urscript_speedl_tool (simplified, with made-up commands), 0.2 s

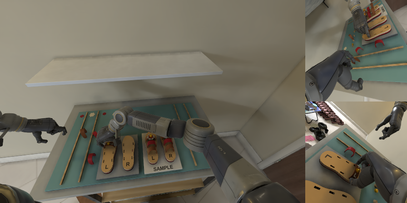R -230 597 303, 1 100 -1, -99 1 -12, 31, tips 14 16 124, 14 78 125, 6 45 63, -10 43 56, -22 42 51. L -477 530 306, 0 100 0, -85 0 -53, 41, tips 15 -9 116, 15 -85 117, 6 -43 74, -10 -40 66, -21 -39 60. Base. Camera 669, 0 68 73, 100 0 0

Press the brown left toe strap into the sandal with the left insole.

right: speedl(in_tool([0.000, 0.000, 0.036, 0.00, 0.00, 0.00]), a=5)
right: rq_move(215)
right: set_thumb([0.007, 0.060, -0.025])
right: set_index([0.009, -0.056, -0.026])
right: set_middle([0.000, 0.000, 0.000])
right: set_ring([0.001, -0.001, 0.007])
right: set_little([0.000, 0.000, 0.000])
left: speedl(in_tool([0.000, 0.000, 0.000, 0.00, 0.00, 0.00]), a=5)
left: rq_move(146)
left: set_thumb([0.000, 0.000, 0.000])
left: set_index([0.000, 0.000, 0.000])
left: set_middle([0.000, 0.000, 0.000])
left: set_ring([0.000, 0.000, 0.000])
left: set_little([0.000, 0.000, 0.000])
set_base([0.000, 0.000, 0.00])
